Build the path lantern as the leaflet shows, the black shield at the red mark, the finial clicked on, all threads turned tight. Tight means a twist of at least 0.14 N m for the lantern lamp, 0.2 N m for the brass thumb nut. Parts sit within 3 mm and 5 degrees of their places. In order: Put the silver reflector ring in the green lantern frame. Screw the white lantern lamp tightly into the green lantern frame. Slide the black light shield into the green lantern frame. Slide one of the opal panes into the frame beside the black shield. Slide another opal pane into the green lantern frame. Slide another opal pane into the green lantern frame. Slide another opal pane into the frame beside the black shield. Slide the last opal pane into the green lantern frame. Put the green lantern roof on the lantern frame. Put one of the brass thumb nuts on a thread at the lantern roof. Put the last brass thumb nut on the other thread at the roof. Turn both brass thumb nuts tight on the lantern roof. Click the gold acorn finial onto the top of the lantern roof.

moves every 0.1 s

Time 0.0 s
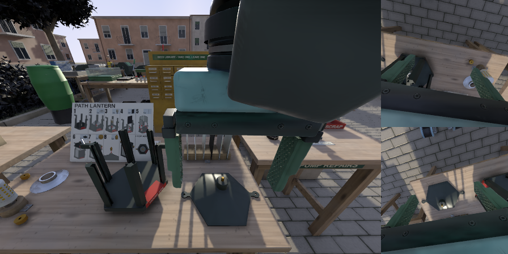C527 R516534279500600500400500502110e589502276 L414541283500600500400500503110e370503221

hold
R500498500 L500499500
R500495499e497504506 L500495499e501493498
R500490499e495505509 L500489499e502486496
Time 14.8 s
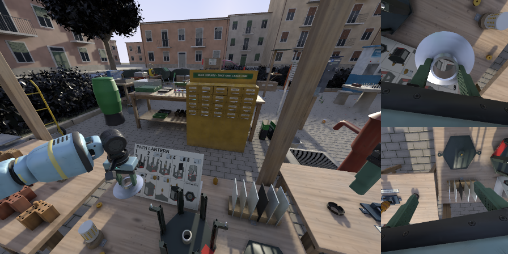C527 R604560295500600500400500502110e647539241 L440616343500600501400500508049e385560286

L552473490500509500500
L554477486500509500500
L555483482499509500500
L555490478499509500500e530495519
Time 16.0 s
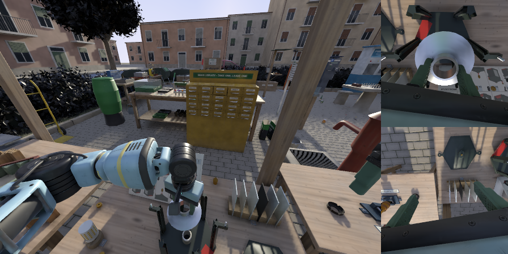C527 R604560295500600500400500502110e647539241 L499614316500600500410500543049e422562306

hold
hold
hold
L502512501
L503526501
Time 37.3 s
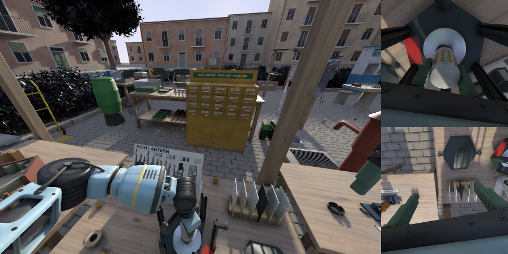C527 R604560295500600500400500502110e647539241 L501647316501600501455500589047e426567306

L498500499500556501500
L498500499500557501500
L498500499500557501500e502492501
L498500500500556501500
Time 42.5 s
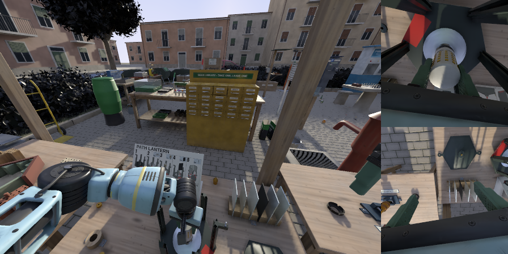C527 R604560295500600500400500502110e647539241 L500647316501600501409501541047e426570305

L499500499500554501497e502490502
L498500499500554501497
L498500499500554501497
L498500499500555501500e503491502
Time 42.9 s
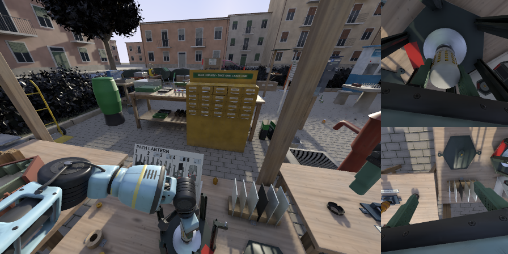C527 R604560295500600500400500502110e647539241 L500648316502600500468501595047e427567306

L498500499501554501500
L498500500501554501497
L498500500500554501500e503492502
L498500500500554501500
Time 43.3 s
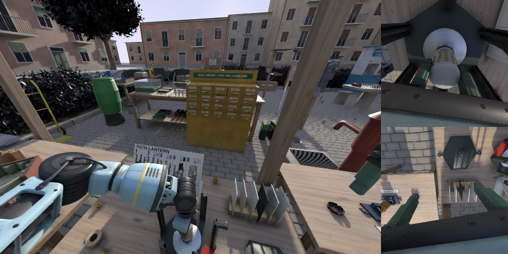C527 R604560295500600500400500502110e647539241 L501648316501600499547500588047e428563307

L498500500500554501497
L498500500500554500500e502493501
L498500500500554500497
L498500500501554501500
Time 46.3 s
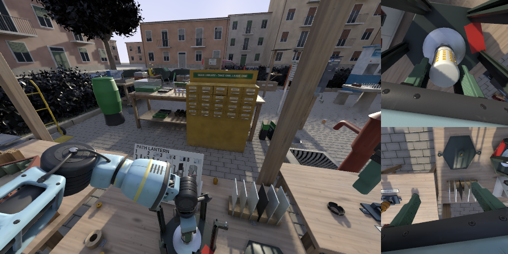C527 R604558295500600500400500502093e647538241 L500646316499600499520499402060e432556308

R495507519500502500460 L500470500
R492530530500503500460e496499515 L499467499
R491543535500503500462 L500465500
R491545535501503499500 L500465500
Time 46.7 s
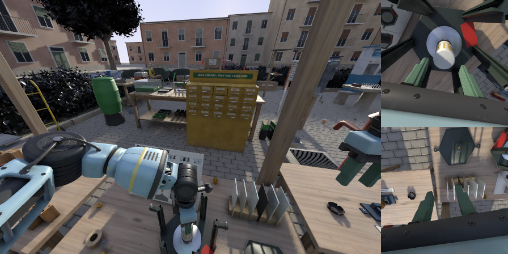C527 R601568307500600500400500506035e645538248 L500632316499600499520500402060e429548308

R491547534501503499500 L500466499e496478498
R491546534501504500500 L498465500500499500490e495477497
R491546534500504500500 L488469501500494500500e485479494
R491547534500503500500 L475474502500488500500e474484492
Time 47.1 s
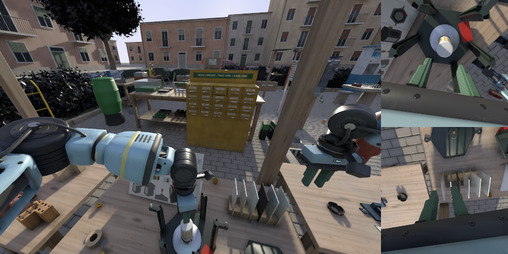C527 R597588322500600499401501512026e640541259 L498617316499600499524499403050e425539306

R490547535501503500500 L459480503500482500500e460488487
R491547534501503500500 L447487503500479500500e450492482
R491545535502503500500 L442489504501478500500e448492477
R491548533501503500500 L441493503500479500500e449497474
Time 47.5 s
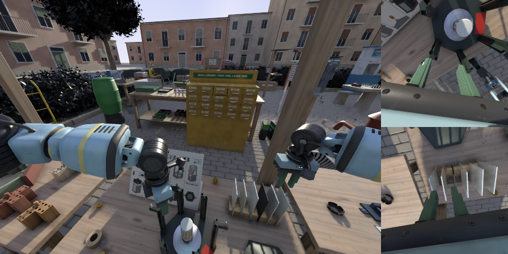C527 R593609337500600500401500516026e633547272 L477610317499600500551500414050e405534298

R491543532501503500500 L442491503500479500500e451499470
R492538530501503500500 L442491504500479500500e454501467
R494530523 L442492504500479500500e458502465
R496523515500502500500 L442493503500479500500e461505463
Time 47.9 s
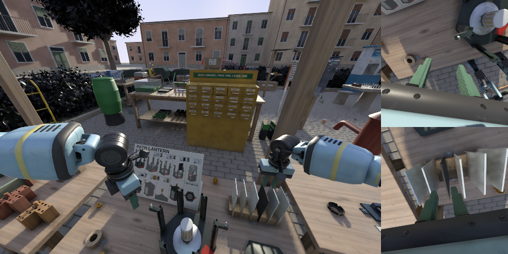C527 R589625349500600500402500520026e624554282 L451606319500600500576500435050e384534283

R498511509 L442492503500479500500e465506462
R499503503 L442493503500479501500e470507463
L442492504500479501500e474508464
L442491505500479500500
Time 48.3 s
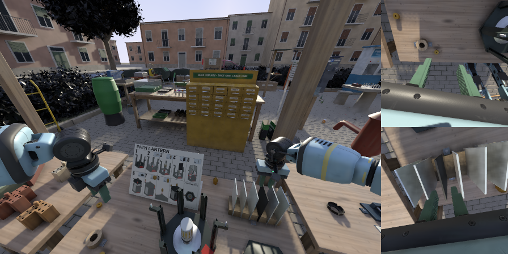C527 R589628351500600500402500521026e622555284 L425603321500600501593500463050e370538267

L445494503500480500500
L450493504500482500500
L461494503500486500500
L473496502500490501500
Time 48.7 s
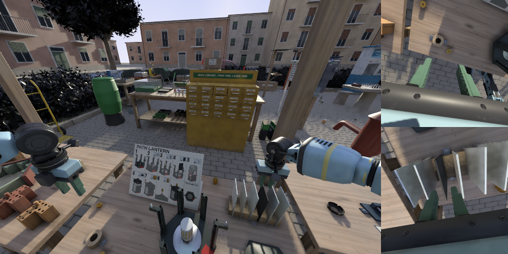C527 R589628351500600500402500521026e622555284 L403600322501600500599499489050e364542255

L486498501500495501500
hold
hold
hold
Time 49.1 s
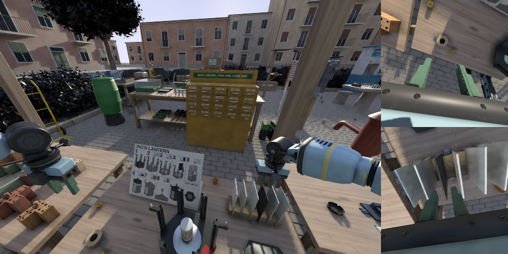C527 R589628351500600500402500521026e622555284 L400599322500600500600500493050e363543253

hold
R497507494501500500496
R495516489
R497524491
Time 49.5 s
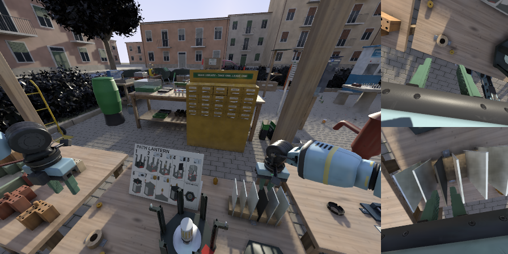C527 R588632349500600501402500521022e623557283 L400599322500600500600500493050e363543253

R499527497500499500500
R500526500
R500521500
R500511500
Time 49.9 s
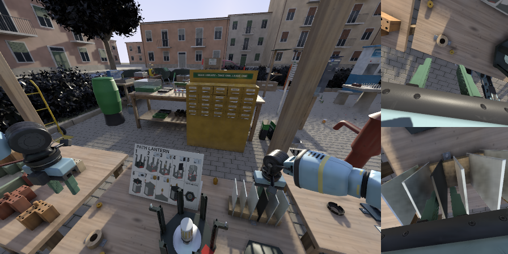C527 R587642348500600500402500521022e621562284 L400599322500600500600500493050e363543253

hold
R500500500
R500500500500500500478
hold
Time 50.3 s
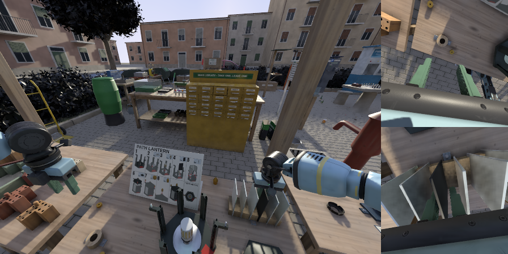C527 R587643348500600501402500521014e621562284 L400599322500600500600500493050e363543253

hold
hold
hold
hold
R500488500
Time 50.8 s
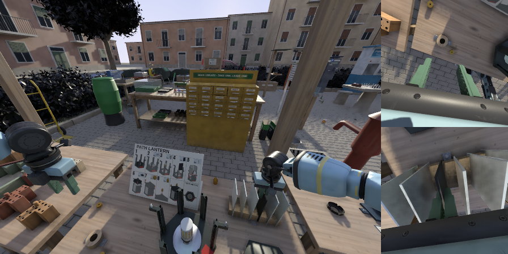C527 R588643348500600500402500521003e621562284 L400599322500600500600500493050e363543253

R500476500e504485499
R500467500
R499462500
R498452500500501500500
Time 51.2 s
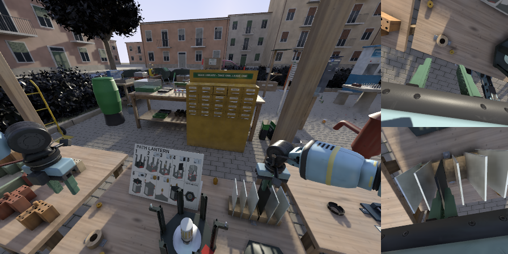C527 R587627348500600501402500521003e623555283 L400599322500600500600500493050e363543253

R497445499
R493442496500502500500
R488442492500503500500
R481445488500504500500e499475498
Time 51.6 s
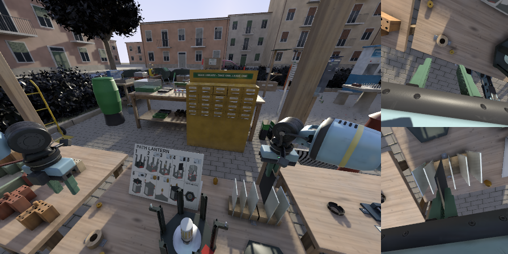C527 R583602345500600501403500524003e625545281 L400599322500600500600500493050e363543253

R475450484500505499500e497474498
R467458479501507499500e495478500
R460466474501509500500e493482502
R455476471501509500500e490484505
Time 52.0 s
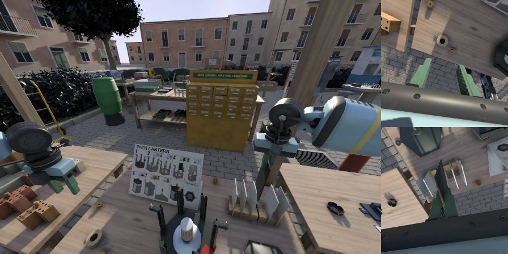C527 R568585335502600502406501535003e623536281 L400600322500600500600500493050e363543254

R453482469501509500500e486484508
R451487469501510500500
R451489468501511500500
R450494467501511500500
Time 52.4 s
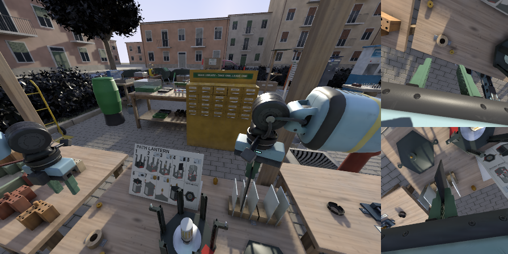C527 R548580320504600504413501549003e616529285 L400599322500600500600500493050e363543253

R450498467502510500500e470485515
R450503467501510500500e466486516
R451507468501510500500e463488516
R455514470501509500500
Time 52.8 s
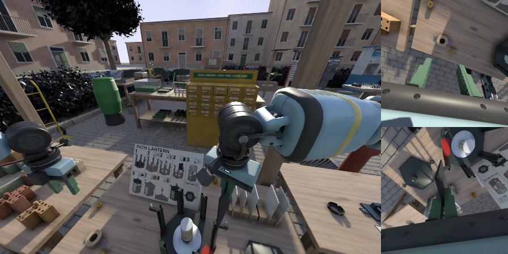C527 R526582306506600505421501561003e601523292 L400599322500600500600500493050e363543253

R461519474501508500500
R474522482501505501500
R487520491501503501500
R496512497
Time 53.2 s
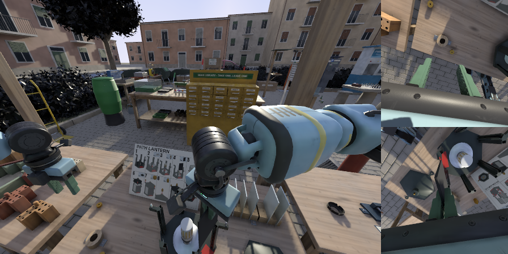C527 R517591299506600506426500567003e590524297 L400599322500600500600500493050e363543253

hold
hold
hold
R500499499
R500498497
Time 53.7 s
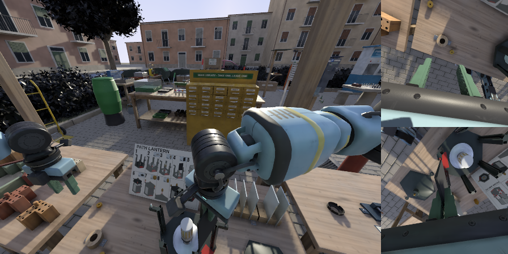C527 R517591299506600506426500567003e589525297 L400599322500600500600500493050e363543253

R500498496
R500500498
R500503500
R499505499
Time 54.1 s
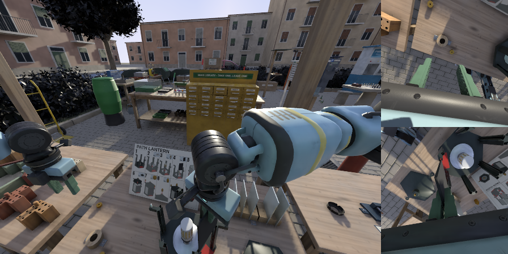C527 R517591298506600506426500567003e589525297 L400599322500600500600500493050e363543253

R498503498499500501500
R499502499498500502500
R501502501498500502500
R502503502497500503500
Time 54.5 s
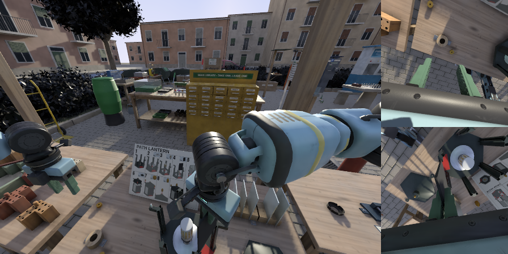C527 R517592298504600504426500567003e590526297 L400599322500600500600500493050e363543253

R502503502497500503500
R502503502497500503500
R502503502
R501504501
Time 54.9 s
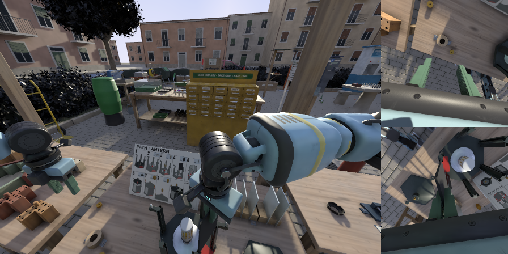C527 R518594299501600501426500567003e593529297 L400599322500600500600500493050e363543253

R500504500
R500502500
hold
hold
R500509500e499502501
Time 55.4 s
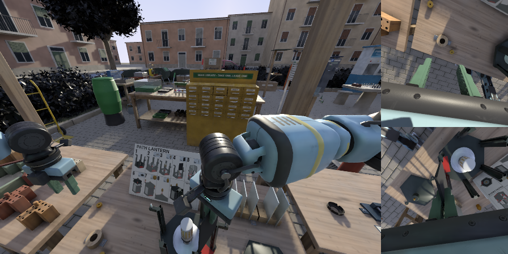C527 R518595299500600501426500567003e593529297 L400599322500600500600500493050e363543253

R500521500e498508503
R500532500e497516505
R500538500e496520506
R500542500e496523506
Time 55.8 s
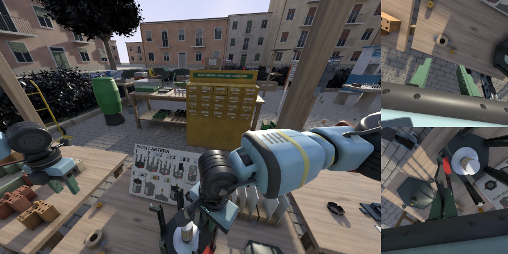C527 R518607299501600501426500567003e592535299 L400599322500600500600500493050e363543253

R501543500e496525506
R500542500e495524505
R500540499
R500532499500499500500
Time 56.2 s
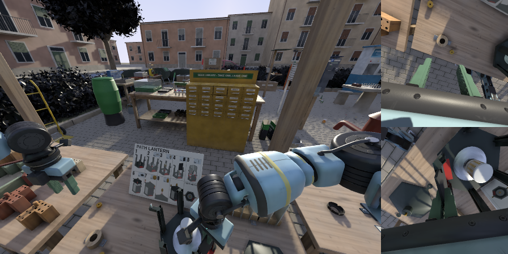C527 R518626299500600501426500567003e590546301 L400599322500600500600500493050e363543253

R500525499
R500517499
R500512499 L500500500
R500506499
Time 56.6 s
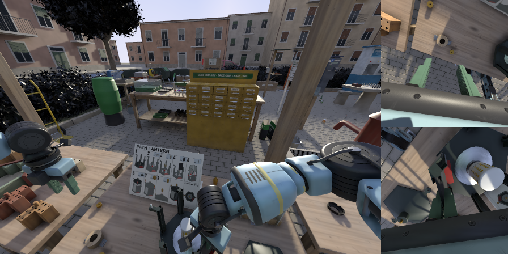C527 R518634299500600501426500567003e589551302 L400599322500600500600500493050e363543253

hold
hold
hold
R500500500
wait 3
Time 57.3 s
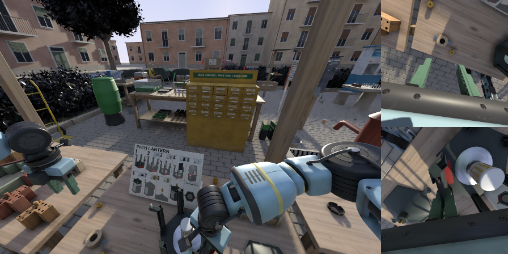C527 R518634299500600501425500567003e589551302 L400599322500600500600500493050e363543253

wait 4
R500500500500500500517
hold
hold
hold
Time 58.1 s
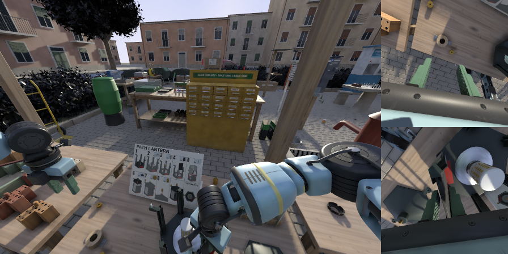C527 R518634299500600501425500567020e589551302 L400599322500600500600500493050e363543253

hold
R500494500
R500485499
R500475499
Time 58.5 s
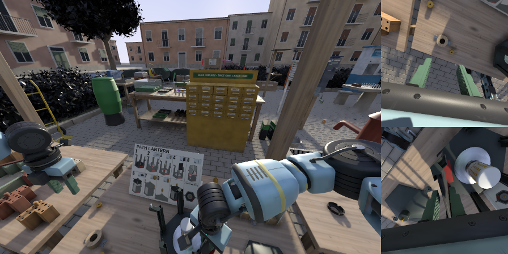C527 R518630299500600501425500567020e589550302 L400599322500600500600500493050e363543253

R500469500500500500506
R502466503500499500500
R506464507500496500500
R514468519500492499500
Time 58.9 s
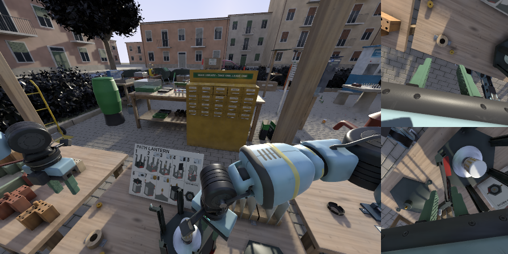C527 R520614301500600501422499563026e593541300 L400599322500600500600500493050e363543253

R525477533499490499500
R532487542499489500500
R535495545500489500500e522500490
R535503546500489499500e517503492
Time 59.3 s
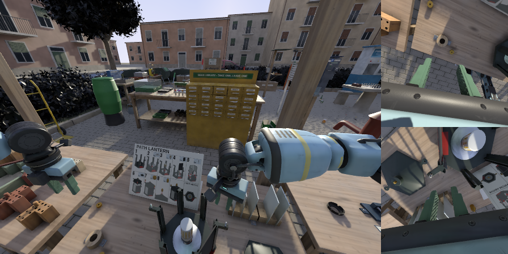C527 R533610320500600500413500550026e603539295 L400599322500600500600500493050e363543253

R535508545500489499500e513508495
R534515544500490500500e509512497
R533520543500490500500
R532523542500489499500
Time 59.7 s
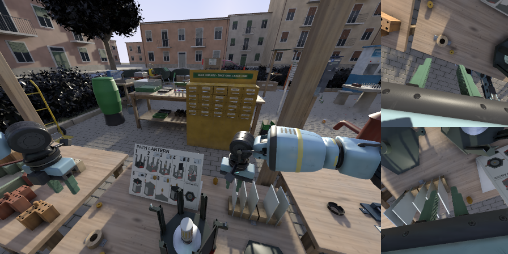C527 R547616340500600500407500536026e607544294 L400599322500600500600500493050e363543253

R531528539500489499500
R526531534500490500500
R520533526501491500500
R511535515501494499500
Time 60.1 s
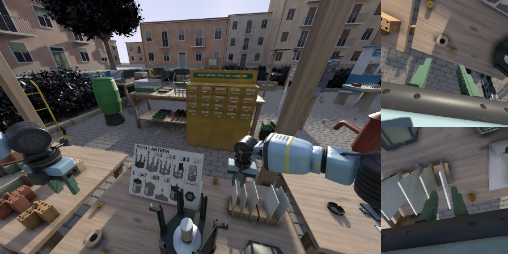C527 R558630353500600500403500522026e605553296 L400599322500600500600500493050e363543253

R503535506
R500533501
R499527500
R500517499
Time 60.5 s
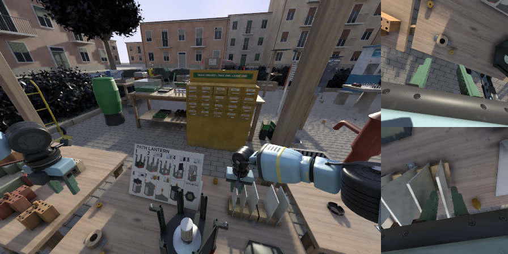C527 R558643354501600500402501521026e602561297 L400599322500600500600500493050e363543253

R500507499
hold
hold
R500500501500500500496
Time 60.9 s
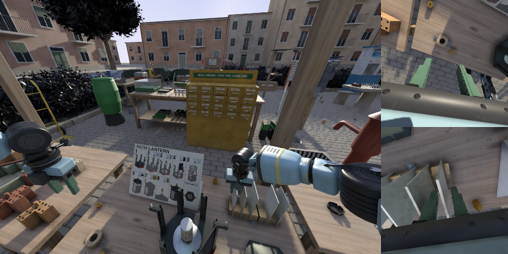C527 R558644354501600500402501522025e601562297 L400599322500600500600500493050e363543254

R501499501500500501500
R501497502
hold
hold
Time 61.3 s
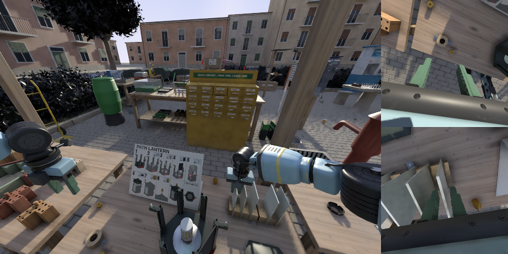C527 R558643354500600500402500521022e602562297 L400599322500600500600500493050e363543254

hold
R500500500500500500478
hold
hold
hold
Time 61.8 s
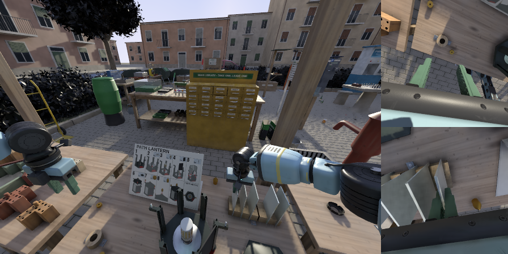C527 R558643354500600500402500521003e602562297 L400599322500600500600500493050e363543253

hold
hold
R500488500
R500475500500499500500
R499464500500498500500e506478499
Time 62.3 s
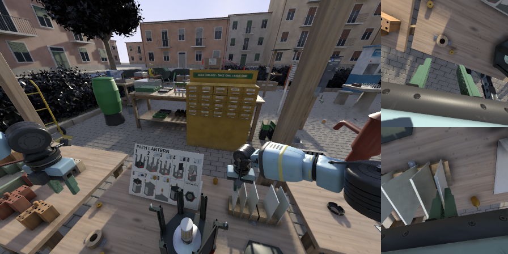C527 R559638354500600500402500521003e603559296 L400599322500600500600500493050e363543253

R498459498500496500500e506476498
R494451495501493501500e508473496
R489444491501490501500
R484444486501489500500
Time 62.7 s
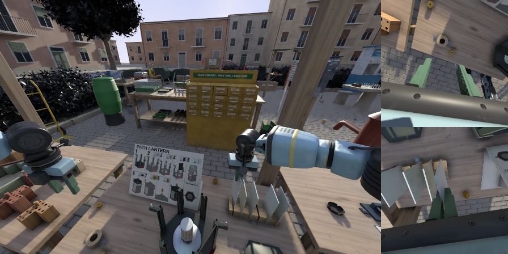C527 R556617352499600502401499511003e606547295 L400599322500600500600500493050e363543254

R480445483501489500500
R476447479501488500500
R471452474502488501500
R466463469502487501500
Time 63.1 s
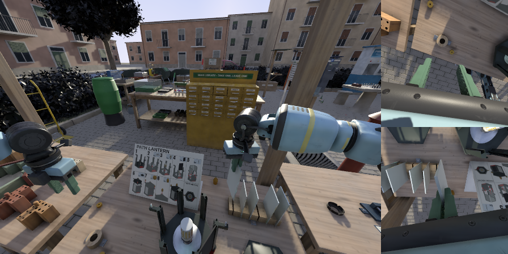C527 R546594342498600505400499493003e607536293 L400599322500600500600500493050e363543254

R461473464501487500500e489480501
R459487463501488500500e485485504
R460498464502489500500
R469504471501491500500
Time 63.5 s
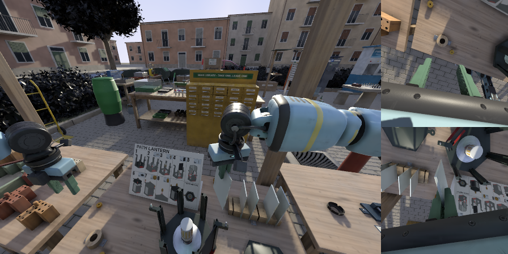C527 R529587326498600507403500474003e601530294 L400599322500600500600500493050e363543253

R479505481501494500500
R490504491
R497501497
hold
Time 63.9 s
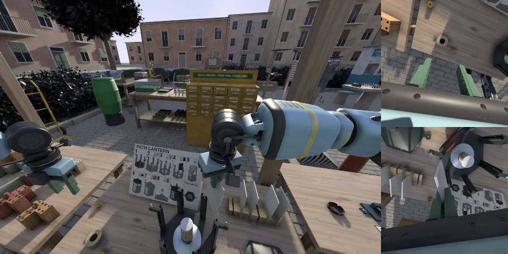C527 R523589321498600508405500469003e598530295 L400599322500600500600500493050e363543253

hold
hold
R499502500
R499503499
R499504499
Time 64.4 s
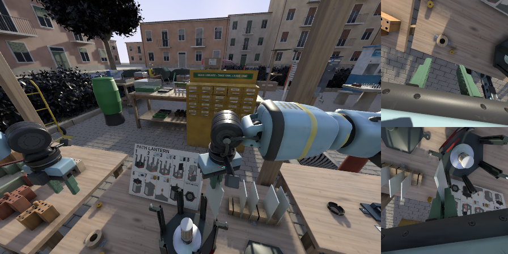C527 R523590320498600508405500469003e598530295 L400599322500600500600500493050e363543253

R500505500501500501500
R500505499500500501500
R501503497499500500500
R500502498498500499500
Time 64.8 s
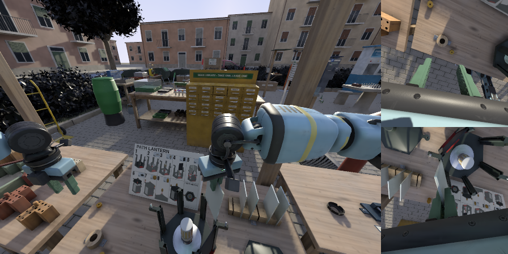C527 R523591320497600508405499469003e599531296 L400599322500600500600500493050e363543253

R500502502497500499500
R499503503496500498500
R499503503496500498500
R499503503496500499500
